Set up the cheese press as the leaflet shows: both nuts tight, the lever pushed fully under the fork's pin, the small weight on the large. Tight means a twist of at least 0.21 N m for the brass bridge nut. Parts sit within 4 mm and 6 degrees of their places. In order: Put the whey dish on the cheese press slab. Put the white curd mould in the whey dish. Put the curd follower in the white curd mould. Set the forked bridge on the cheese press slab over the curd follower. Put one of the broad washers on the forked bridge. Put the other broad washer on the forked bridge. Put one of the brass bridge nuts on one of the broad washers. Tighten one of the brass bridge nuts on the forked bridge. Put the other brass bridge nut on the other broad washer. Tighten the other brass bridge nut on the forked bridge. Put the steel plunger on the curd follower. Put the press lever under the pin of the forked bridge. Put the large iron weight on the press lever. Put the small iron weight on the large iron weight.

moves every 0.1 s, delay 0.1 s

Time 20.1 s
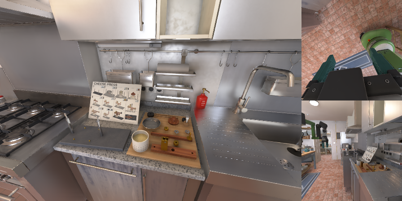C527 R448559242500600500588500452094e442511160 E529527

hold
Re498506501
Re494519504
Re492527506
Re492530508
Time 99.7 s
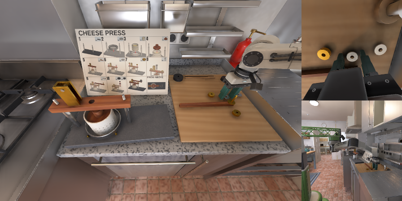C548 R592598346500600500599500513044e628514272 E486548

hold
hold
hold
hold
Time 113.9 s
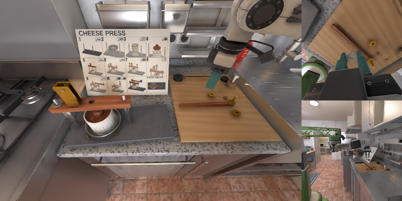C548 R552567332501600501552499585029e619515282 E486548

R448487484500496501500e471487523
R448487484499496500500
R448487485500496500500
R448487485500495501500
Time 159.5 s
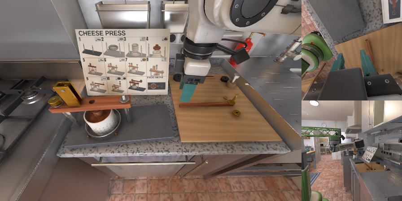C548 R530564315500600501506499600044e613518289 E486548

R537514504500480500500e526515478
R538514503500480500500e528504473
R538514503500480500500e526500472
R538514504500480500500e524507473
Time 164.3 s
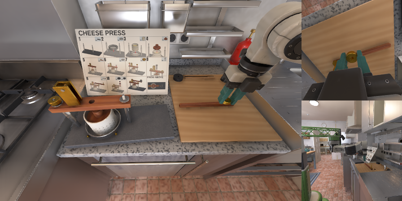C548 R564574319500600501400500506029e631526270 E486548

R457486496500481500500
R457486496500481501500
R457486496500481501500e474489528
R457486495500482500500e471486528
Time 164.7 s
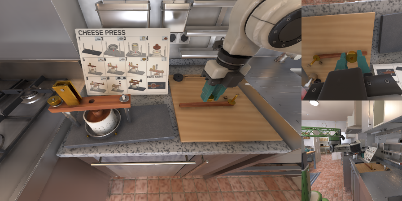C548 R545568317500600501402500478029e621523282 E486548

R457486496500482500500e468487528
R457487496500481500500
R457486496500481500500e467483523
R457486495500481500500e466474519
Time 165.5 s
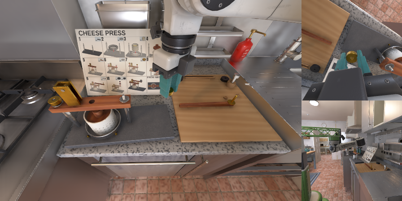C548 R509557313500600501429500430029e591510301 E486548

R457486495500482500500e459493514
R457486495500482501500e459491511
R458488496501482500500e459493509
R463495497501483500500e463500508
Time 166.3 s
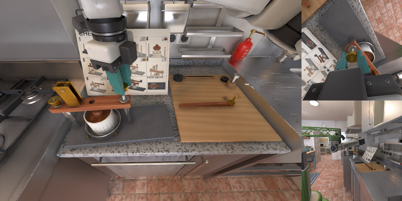C548 R479553309499600501466500406029e564510308 E486548

R499504499
hold
hold
R501502500
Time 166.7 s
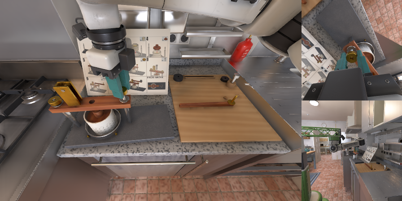C548 R479555309499600500467500406029e564511308 E486548

R501505500500500499500
R501507500
R500507500
R500507500
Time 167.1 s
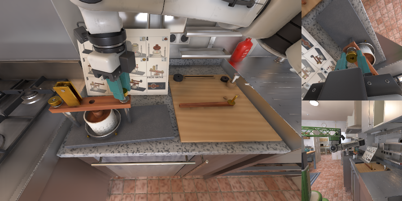C548 R479557309500600500467500406029e564512308 E486548

R500507500
hold
R500501500
hold
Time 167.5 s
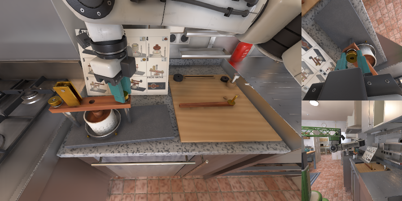C548 R479560309500600500467500406029e564514308 E486548

hold
R500501500500523500500e500494499
R500501500500546500500
R500501500500556500500e501486497
R500501500500557500500
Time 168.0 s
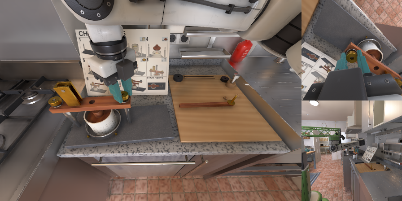C548 R479560309500600500424500435029e564510308 E486548

R500501500501558500500e500484496
R500501500500557500500e500482495
R501501500500557500500
R501501500500557500500e500484495
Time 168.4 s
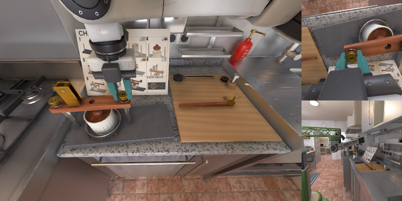C548 R479560309500600500401500513029e565503306 E486548

R501501500500557500500
R501501500500557500500e499496499
R501501500500557499500
R501501500500557499500e499497499
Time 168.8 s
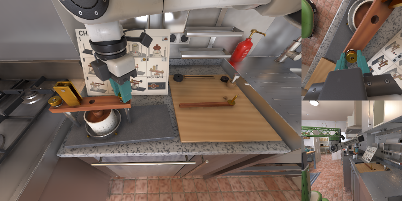C548 R479560309500600500442500582029e564500305 E486548

R501501500500557500500e500503501
R501501500500556500500
R501501500500556500500e500500500
R501501500500557500500e500503501
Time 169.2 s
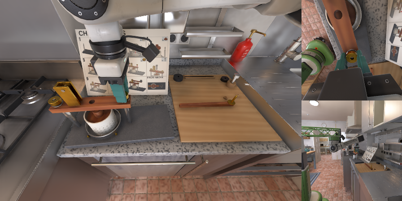C548 R479560310500600500521500598029e565500305 E486548

R501501500499557500500
R501500500499557500500e501504501
R501500500500557500500
R501500500500557500500e501501500
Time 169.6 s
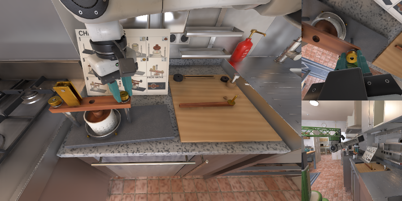C548 R479560310500600500586500550029e565500305 E486548

R501500500500557500500e501502501
R501500500500557500500
R501500499500557500500e501501500
R501500499500557500500
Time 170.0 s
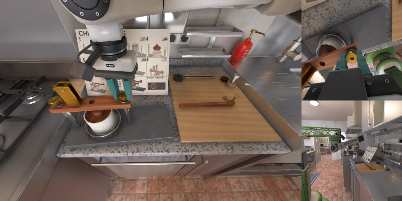C548 R479560310500600500595500470029e565500305 E486548

R501500499500556500500
R501500499500553500500
R501500500500534500500
R501500500500513500500
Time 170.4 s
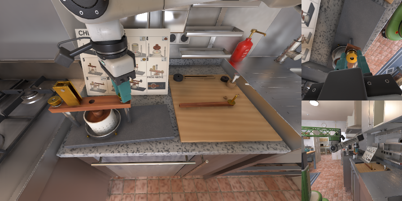C548 R479560310499600500554500416028e565496303 E486548

hold
hold
R500501500500500500510
R500501500500500500506
hold
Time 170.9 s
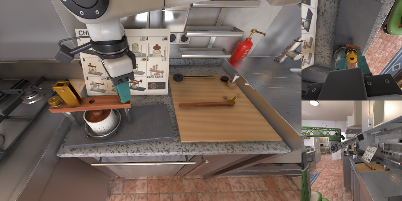C548 R479560310499600500552500415029e565496303 E486548

hold
R500499499501496500500
R500499499501476500500
R500499500500455500500
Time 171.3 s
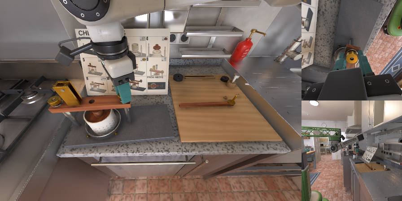C548 R479560309499600501564501423034e565497304 E486548

R500500500499444500500e501516506
R500500500500442500500
R500500500500442500500
R500500500500442499500e499515504
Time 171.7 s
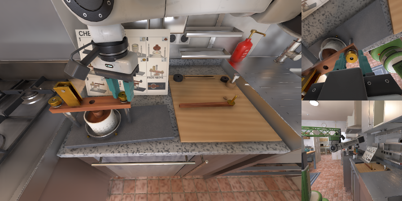C548 R479560310499600500600501495034e565506306 E486548

R500499500500442500500
R500499499500442500500
R500500500500442500500e499513503
R500500500501442500500
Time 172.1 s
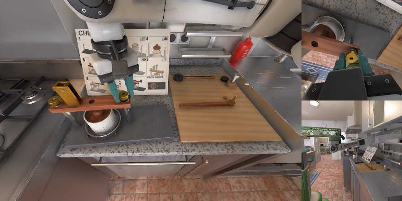C548 R479560310500600499570501571034e565511308 E486548

R500500500500442500500
R500500500500442499500e496514503
R500500500500442500500e499498500
R500499499500442500500e500493499
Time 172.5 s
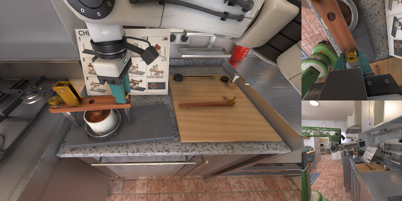C548 R479560310500600499493501600034e564515309 E486548

R500500500500443500500
R500500500500442500500e499500500
R500500500500442500500e502491498
R500499499501442500500
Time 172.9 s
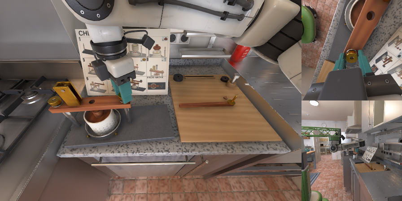C548 R479560310501600500421501561034e564514309 E486548

R500500500500442500500e500506501
R500500500500442500500e502495499
R500499500500442500500
R500499500500442500500e500506501
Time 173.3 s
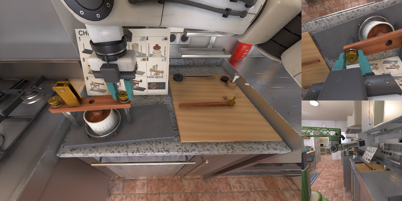C548 R479560310500600501402501481034e564514309 E486548

R500500500500442500500e500504501
R501499500500442500500e502494499
R501500500500442500500e500499500
R500500500500446500489
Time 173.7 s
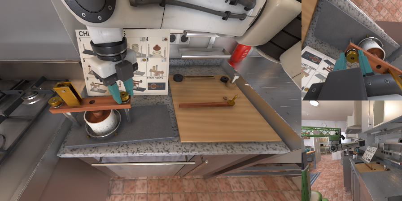C548 R479560310500600501449501414034e564515309 E486548

R499500499500466500500
R500500499500487500500
hold
hold
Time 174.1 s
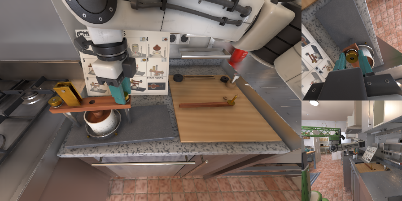C548 R479561309500600500477500403029e564517309 E486548

hold
R500499501500504500500e501495499
R500499501500524500493e502490498
R500499501500546500504
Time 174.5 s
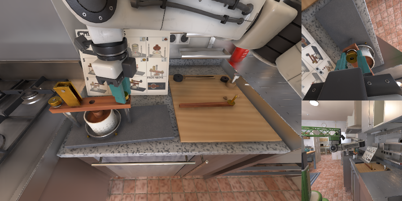C548 R479560309500600500464500407029e564515309 E486548

R500499501500557500500e500488498
R500500501501559500500
R500500501501560500500e503483496
R501499501501560500500
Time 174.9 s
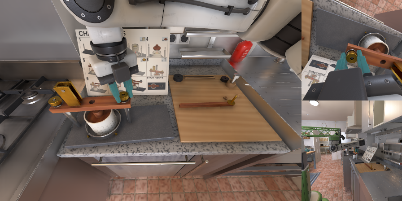C548 R479560309500600500407500463029e564510308 E486548

R501499501500560500500e500484496
R501499501500559500500
R501499501500559500500e500482495
R501499501500560500500
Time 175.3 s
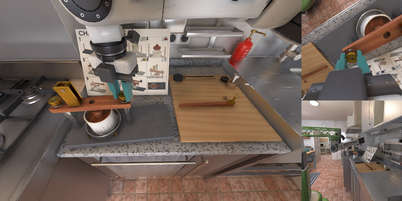C548 R479560309500600500411500546028e565504306 E486548

R501499501500560499500e499481494
R501499500500560499500
R500499500500560500504e499480493
R500499500500559500500
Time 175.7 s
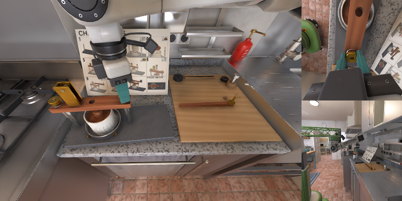C548 R479560309500600500478501597028e564496304 E486548

R500499500500558500500e500495498
R500499500500557500500
R500499500500556500500e500499499
R500499501500556500500e500498499
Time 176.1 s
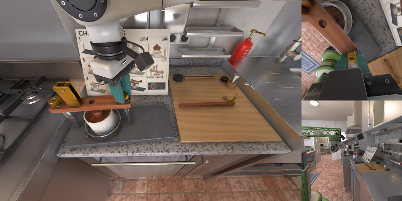C548 R479560309500600499557500582028e564494303 E486548

R500499501500556500500
R500499501501556500500e501502501
R500499501501556500500
R501499501500556500500e501505502
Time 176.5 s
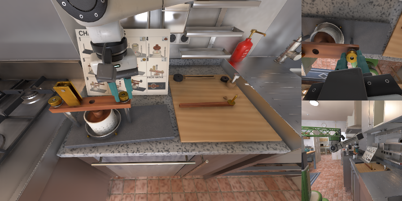C548 R479560309500600499599500515028e564494302 E486548

R501499501500556500500
R501499501500556500500e501500500
R501499501501556500500e500498499
R501499501501557500500
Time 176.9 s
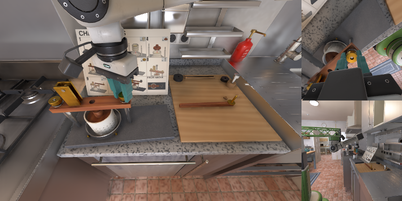C548 R479561309499600500579501438028e565494303 E486548

R501499501500546500500
R501499501500524500500
hold
hold
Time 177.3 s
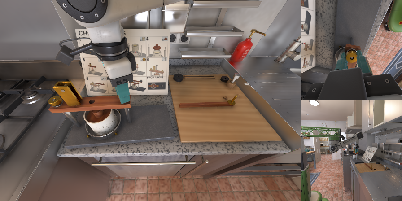C548 R479560309499600500546500411028e564491301 E486548

R502499501501500499510
R502499501501500499507
hold
hold
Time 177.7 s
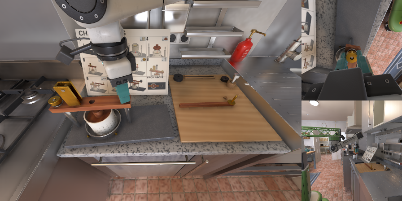C548 R479560309499600500546501411028e564491301 E486548

hold
R500500500500499500500
R500500499500495500500
R500500499500476500500
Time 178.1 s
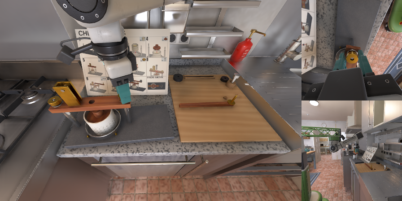C548 R479560310500600500549501413035e564491301 E486548

R500500500500455500500e501514506
R500500500500445500500
R500499500500443500500
R500500500500442499500e500517506
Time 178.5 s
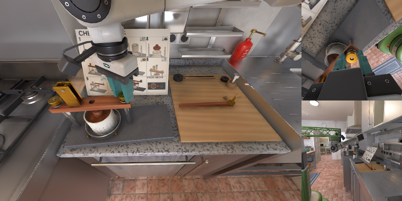C548 R479560310499600500594501467035e565499304 E486548

R500500500500442499500
R500499499500442500500e499515505
R500500499500442500500
R500500500500442500500
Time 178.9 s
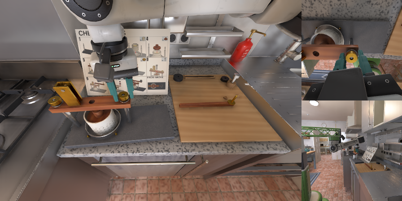C548 R479560310500600500587500549035e565506307 E486548

R500500500500442500500e498515504
R500500500500442500500
R500499499500442499500e497512503
R500500500500442499500
